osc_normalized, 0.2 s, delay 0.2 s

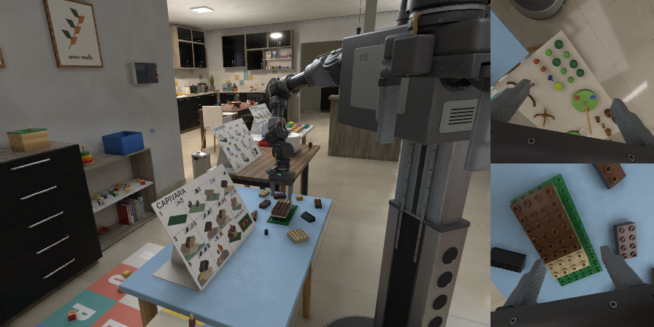R 222 -442 85, 5 3 -100, 63 -77 1, 75. L 410 418 537, 0 0 -100, 0 100 0, 110. Base. Camera 690 667 619, -25 -92 -30, -96 27 -3

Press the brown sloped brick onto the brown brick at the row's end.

[0.153, 0.007, -0.002, 0.026, -0.063, -0.383, -0.52, 0.000, 0.000, 0.000, 0.000, 0.000, 0.000, -1.00, 0.000, 0.000, 0.000]
